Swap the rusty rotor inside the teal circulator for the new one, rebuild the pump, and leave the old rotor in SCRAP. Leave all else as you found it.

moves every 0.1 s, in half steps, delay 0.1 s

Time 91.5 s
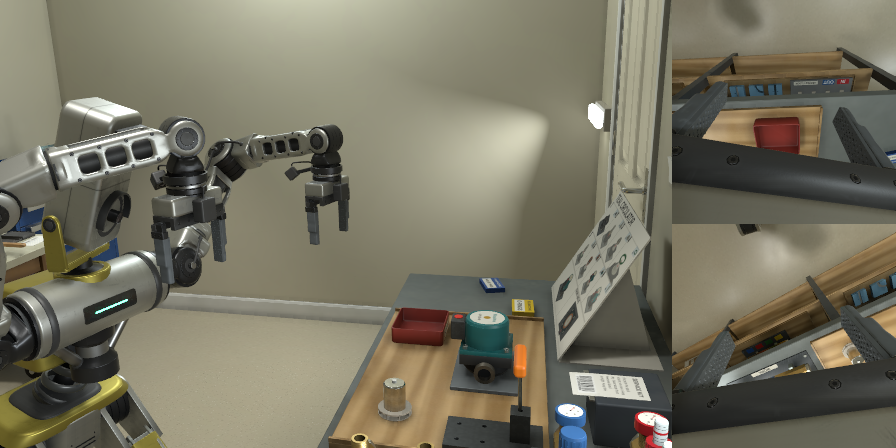C514 R437582505500600500555500584110e373542474 L492598603500600500555500584110e432557640

hold
R500496500 L500496500
R500488500e500488500 L500488500e500488500
R500476500e500474500 L500476500e500474500
R500464500e500462500 L500464500e500462500
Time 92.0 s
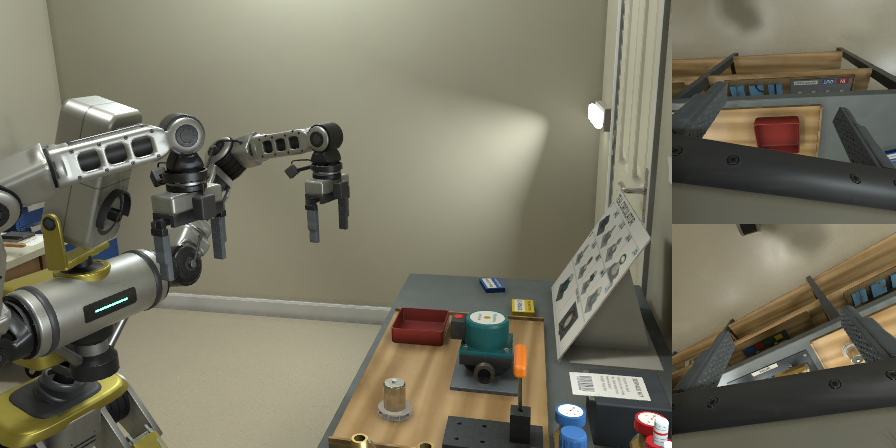C514 R437580505500600500555500584110e373541475 L492596603500600500555500584110e432556640

R500456500e500458500 L500454500e500458500
R500446500e500456502 L500446500e500454498
R500450500e500456502 L500450500e500454498
R500454500e500458502 L500454500e500456498
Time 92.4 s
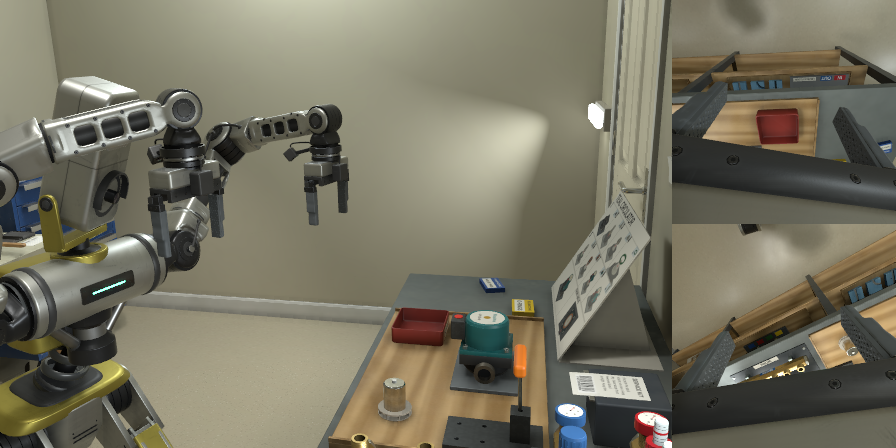C514 R437569504500600500555500584110e374533475 L492585603500600500555500584110e432547640

R500460500e500460500 L500460500e500460500
R500460500e500460500 L500462500e500460500
R500462500e500460498 L500464500e500460502
R500462500e500458500 L500460500e500460502
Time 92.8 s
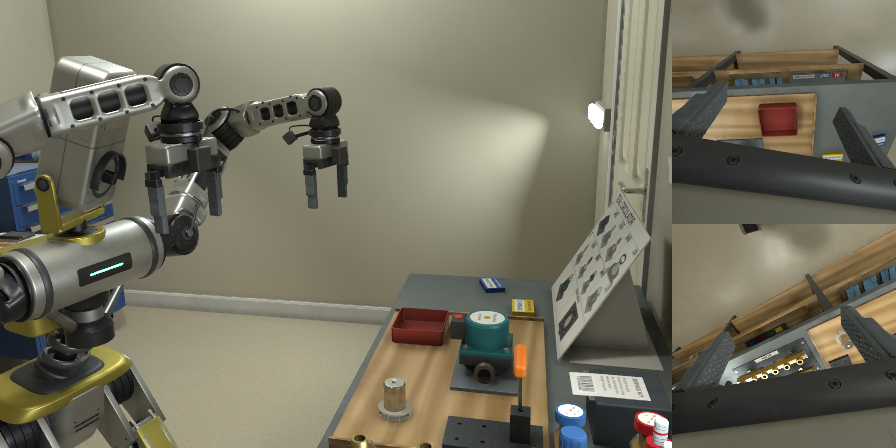C514 R437560505500600500555500584110e374524475 L492576603500600500555500584110e432538640

R500460500e500458500 L500458500e500458500
R500458500e500458500 L500458500e500458500
R500458500e500458500 L500460500e500458500
R500458500e500458500 L500460500e500458500
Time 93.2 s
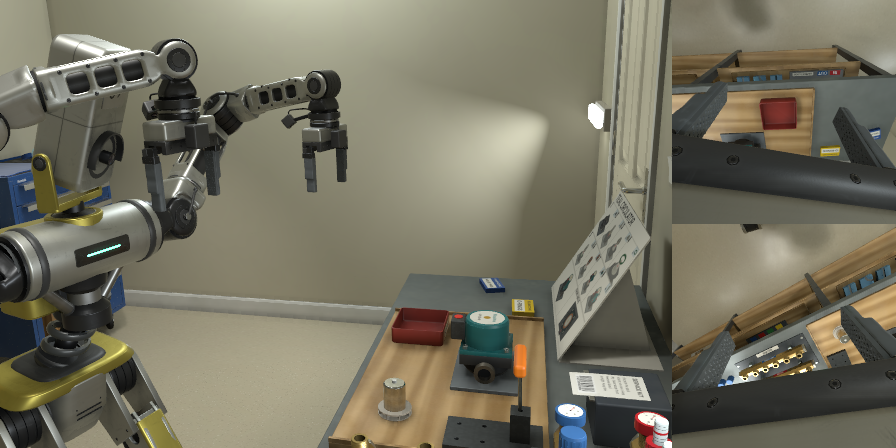C514 R437552505500600500555500584110e374515475 L492567603500600500555500584110e432529640

R500460500e500458500 L500458500e500458500
R500460500e500458500 L500458500e500458500
R500460500e500458500 L500460500e500458500
R500462500e500458498 L500464500e500460502
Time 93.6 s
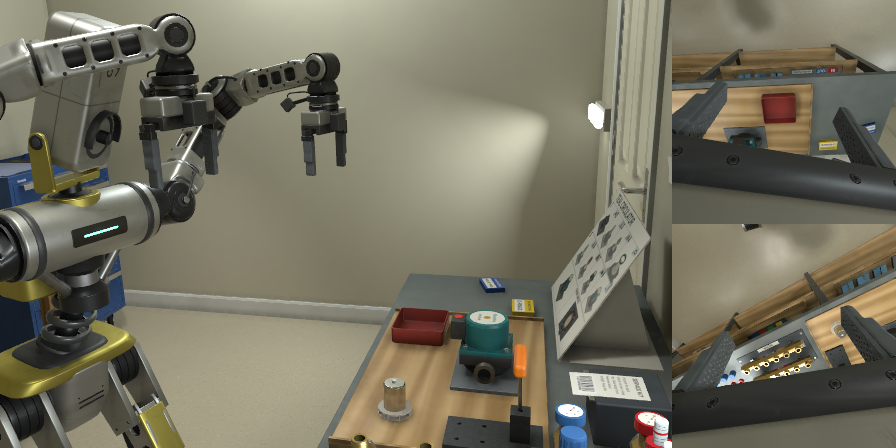C514 R437543505500600500555500584110e374506475 L492559603500600500555500584110e432520640

R500472500e499462496 L500472500e501464504
R500486500e499476496 L500486500e501480504
hold
hold
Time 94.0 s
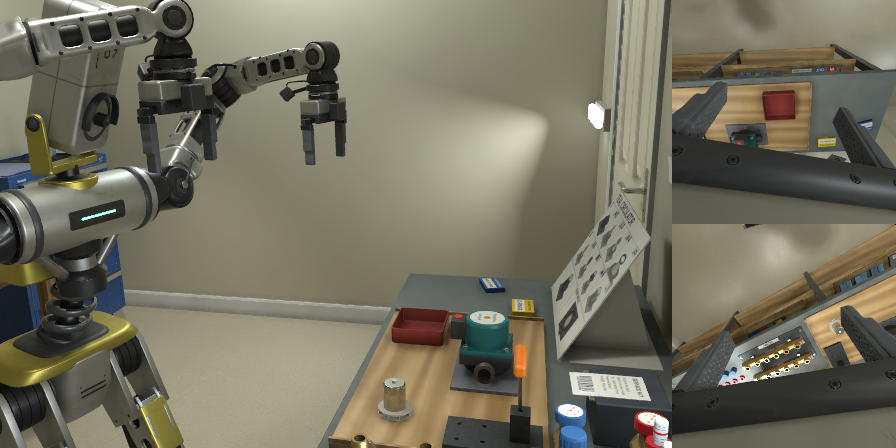C514 R437538505500600500555500584110e373498474 L492554603500600500555500584110e433513640

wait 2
R500498500 L500498500
B500500502
B500500508
B500500517
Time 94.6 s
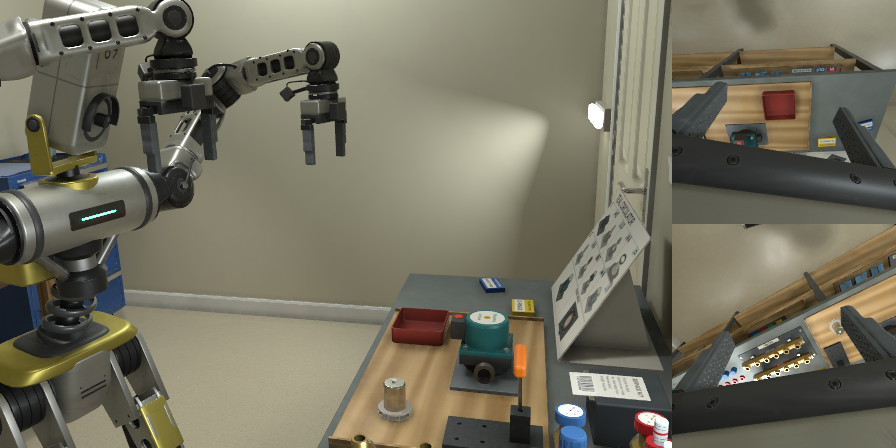C514 R437538505500600500554500584110e374498474 L492554603500600500554500584110e432514641

B500500527
R500500502 B500500536
L498500502 B500500545
B500500552
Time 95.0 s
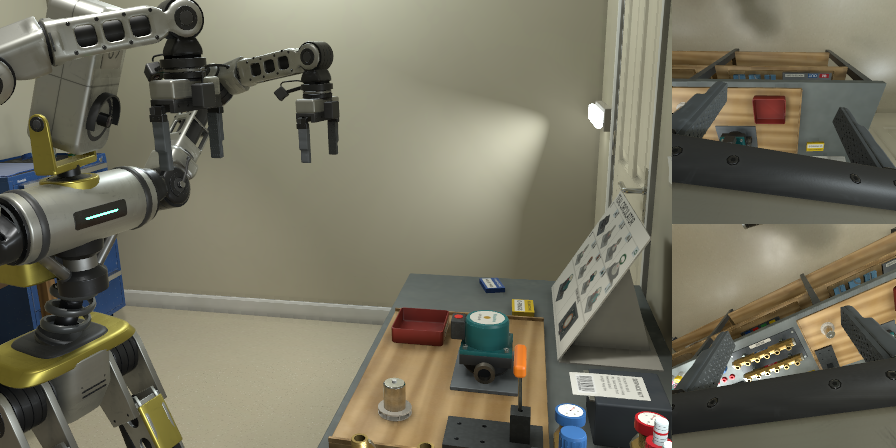C514 R441538510500600500548500588110e379498475 L488554612500600500548500588110e426513645

B500500559
L500498502 B500500565
B500500571
R500498502 B500500575
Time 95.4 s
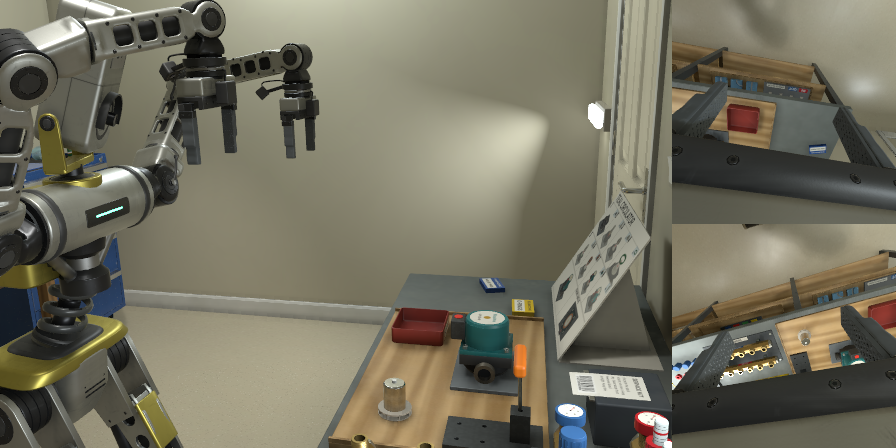C514 R447538523500600500532500595110e392498479 L476554632500600500532500595110e409514654

B500500579
B500500581
R500500500 L498500500 B500500583
B500500583
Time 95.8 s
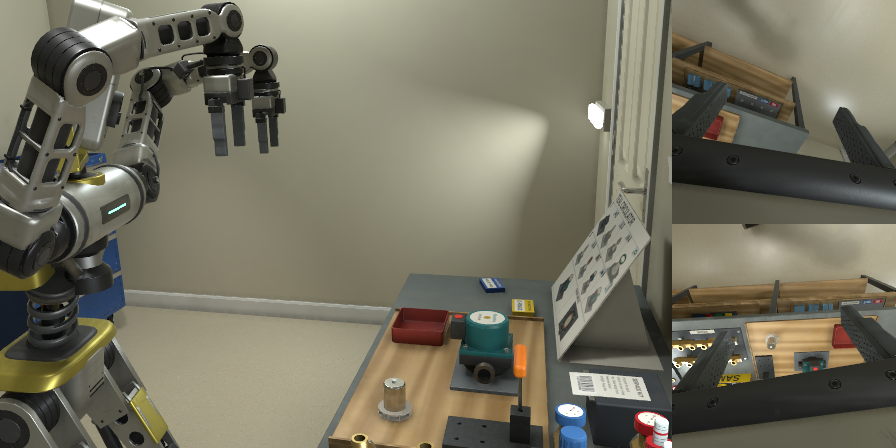C514 R451538543500600500510500600110e408498487 L454554656500600500510500600110e384514661

B500500582
B500500580
B500500577
B500500573
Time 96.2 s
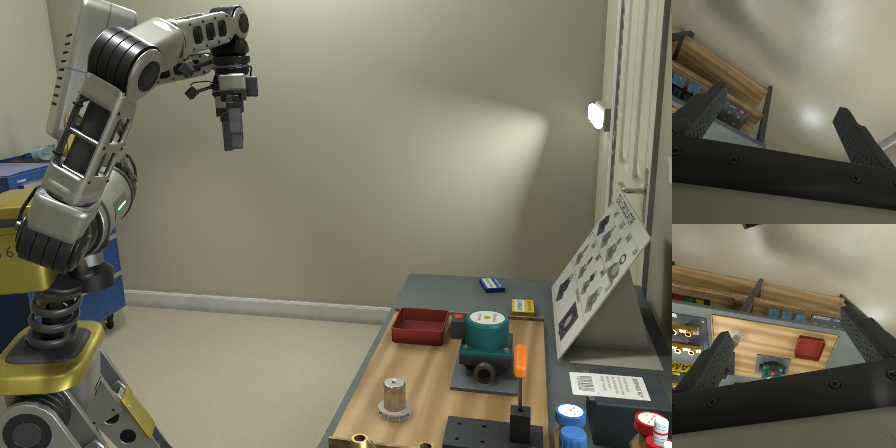C514 R451538564500600500485500599110e423498499 L426554674500600500485500599110e356514662

B500500568
B500500562
B500500556
L503500500 B500500549
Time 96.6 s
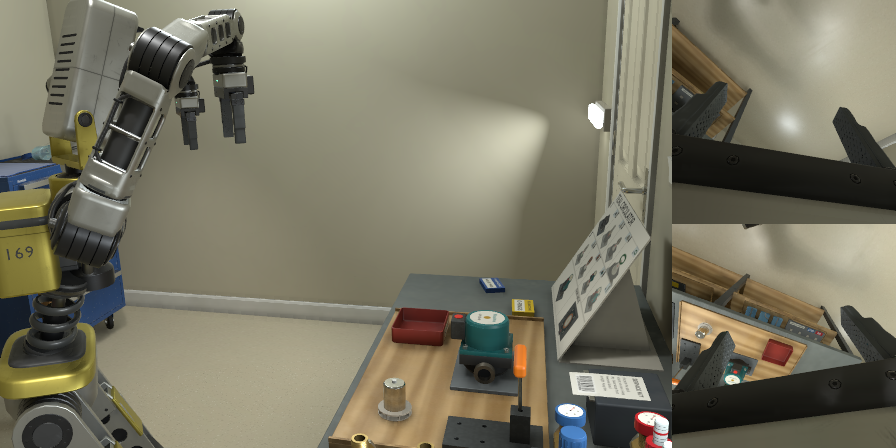C514 R446538581500600500465500594110e432498512 L400554683500600500465500594110e334514658

B500500541
R501500499 B500500531
B500500522
B500500513
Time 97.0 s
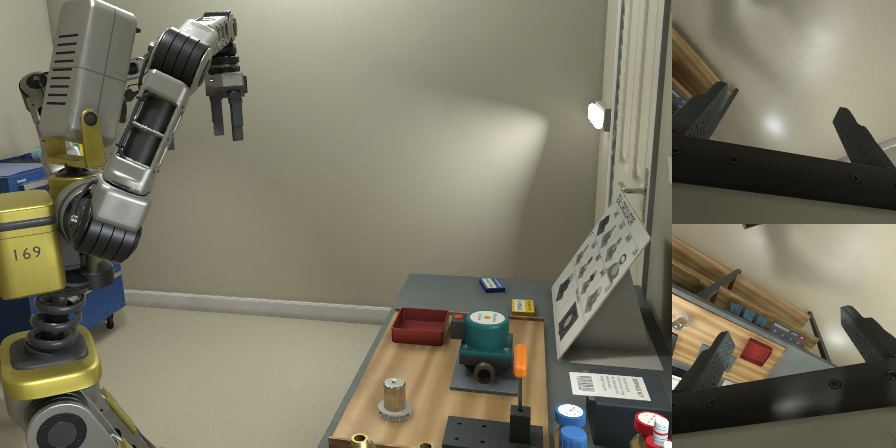C514 R442538591500600500454500589110e437498520 L383554687500600500454500589110e321514653

R502500499 L503500500 B502500506
B510500503
B523500505
B537500509
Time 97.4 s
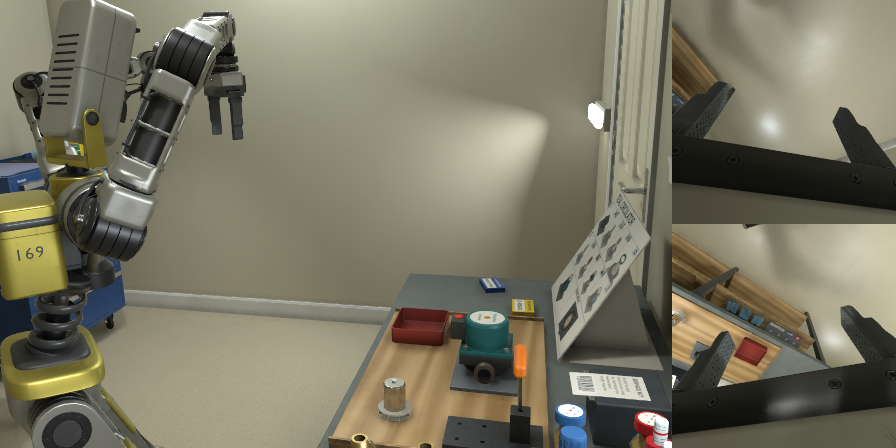C514 R442538593500600500451500587110e439498523 L381554688500600500451500587110e320514653

B549501512
B557501514
B561501516
B561501516
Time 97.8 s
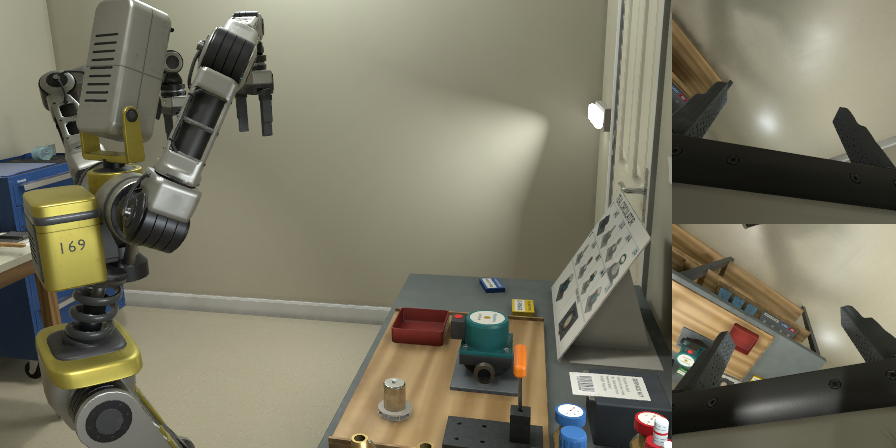C514 R455538603500600500449500586110e457498535 L391554696500600500449500586110e333514661

B558501514
B550500512
B539500510
B525500507
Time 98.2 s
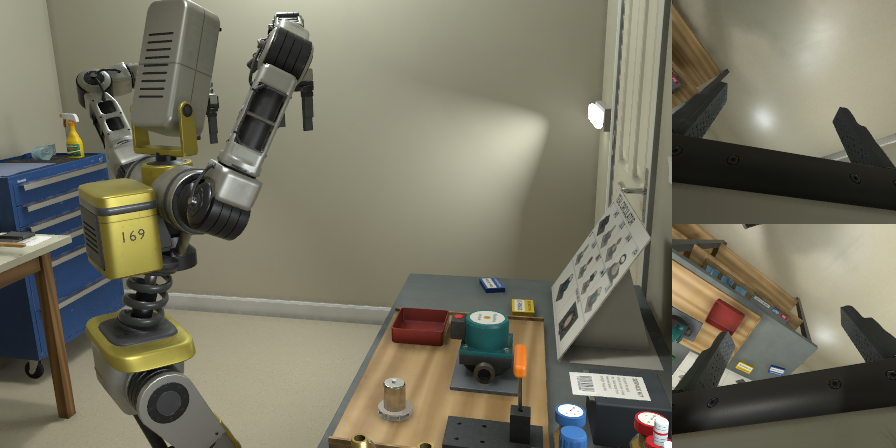C514 R477538622500600500445500584110e479498551 L409554712500600500445500584110e350514672

B511500502
B503500494
B502500482
B506500469
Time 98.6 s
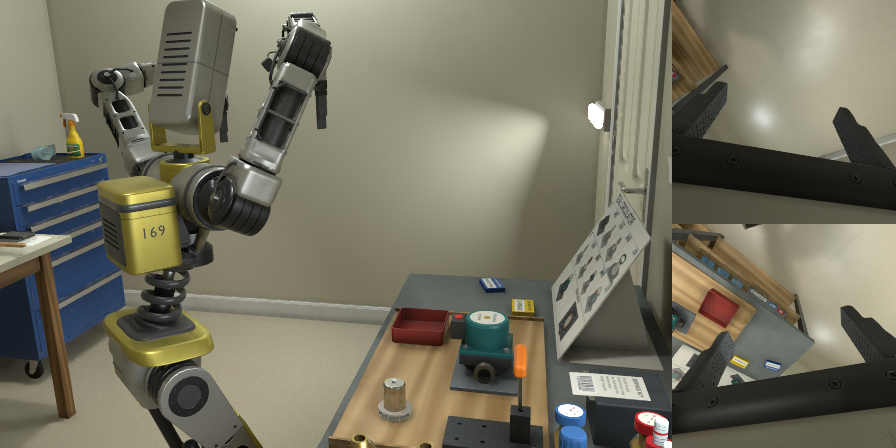C514 R482538626500600500445500583110e485498555 L413554715500600500444500583110e355514675

R504502499 L506500501 B510500456
B513500445
B515499435
L501500499 B516499429
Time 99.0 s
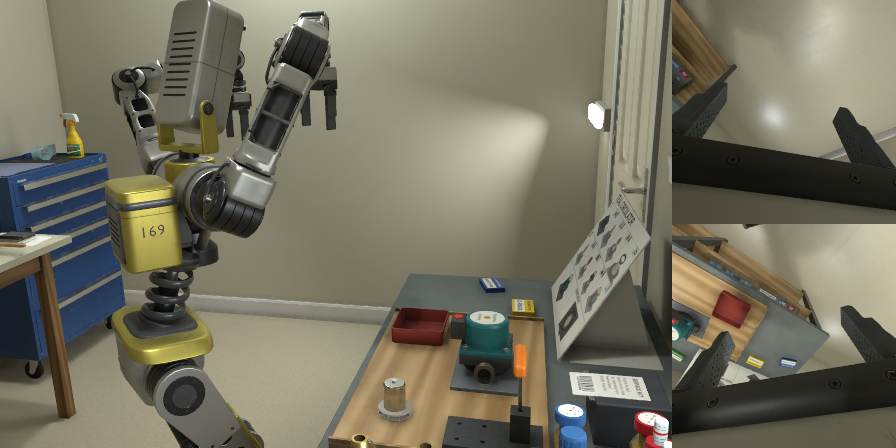C514 R490538619500600500455500589110e484498548 L433554716500600500455500589110e371513683

B517499425
B517499424
B517499425
B516499428
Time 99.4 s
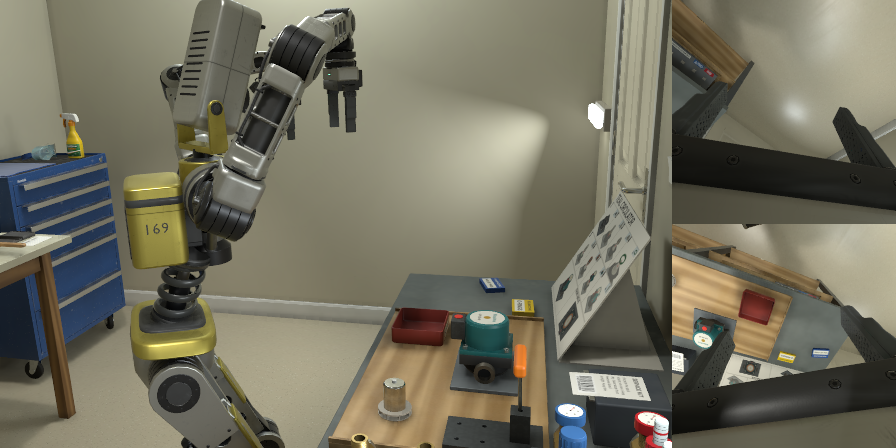C514 R502538606500600500473500596110e482498536 L464554712500600500473500596110e401513692

B514499434
B512499443
B510499455
L497500501 B508500467
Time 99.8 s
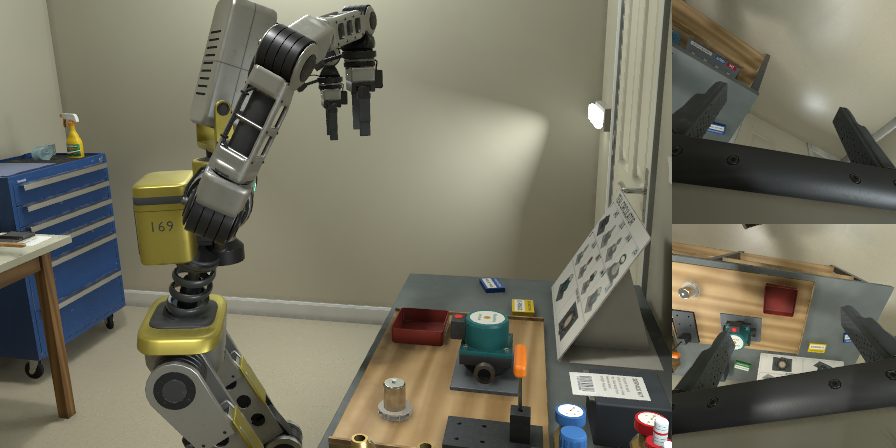C514 R511538589500600500493500600110e478498526 L497554701500600500493500600110e429513695

B504500480
hold
R497500503 L497500503
hold
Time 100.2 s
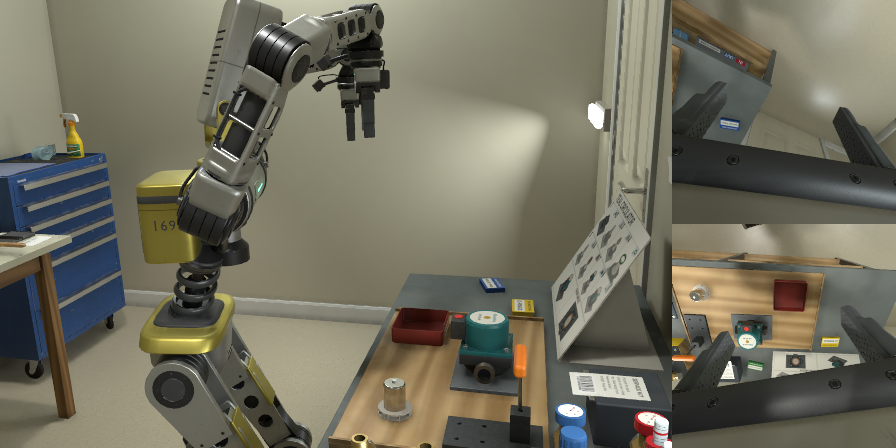C514 R514538582500600500502500600110e476498522 L509554694500600500502500600110e438513695

R502500501
hold
hold
hold
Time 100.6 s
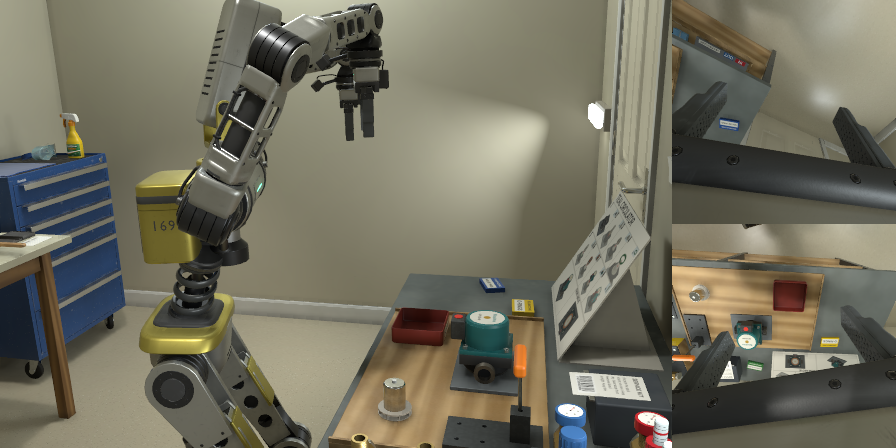C514 R514538582500600500502500600110e476498523 L508554695500600500502500600110e438514695

hold
E489506
E463518
E429535
E398551
